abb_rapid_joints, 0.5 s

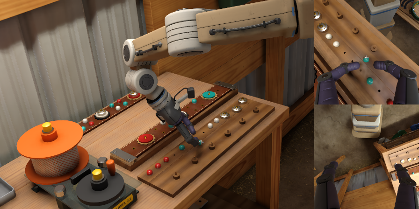R joints 136 -11 -99 92 -69 44 107, 284 16 303, 0 0 -100, 0 100 0, 126, tips 0 -74 146, 0 74 147. L joints 83 64 -115 57 -76 43 64, 287 485 39, -17 -51 -84, -96 29 1, 27, tips 0 22 130, 0 -22 130. Torso joints 580. Base. Camera -618 887 717, 83 -28 -49, -37 -92 -11
T_ROB_R: MoveAbsJ [135.6,-10.6,-98.6,91.6,-69.4,43.6,107.0], vmax, fine, tool0;
T_ROB_R: g_MoveTo 126.1;
T_ROB_R: Set_thumb [0.0,-74.4,146.1];
T_ROB_R: Set_index [0.0,73.6,146.7];
T_ROB_L: MoveAbsJ [82.6,63.9,-114.5,57.3,-75.6,43.3,63.9], vmax, fine, tool0;
T_ROB_L: g_MoveTo 27.1;
T_ROB_L: Set_thumb [0.0,22.1,130.3];
T_ROB_L: Set_index [0.0,-21.6,130.4];
Set_torso [579.9];
Set_base [0.0,0.0,0.0];

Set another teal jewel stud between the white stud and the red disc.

T_ROB_R: MoveAbsJ [135.7,-10.7,-98.5,91.6,-69.5,43.7,107.1], vmax, fine, tool0;
T_ROB_L: MoveAbsJ [79.9,49.8,-146.4,37.3,-55.2,82.8,66.2], vmax, fine, tool0;
T_ROB_L: g_MoveTo 27.4;
T_ROB_L: Set_thumb [0.0,22.3,129.8];
T_ROB_L: Set_index [0.0,-21.4,131.2];
